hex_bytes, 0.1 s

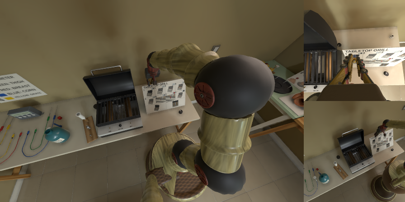R -12 598 549, -11 95 30, 97 3 25, 12. Base. Camera 949, 0 85 53, 100 0 0

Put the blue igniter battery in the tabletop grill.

7336F783E8227EC7F7FFF800800800
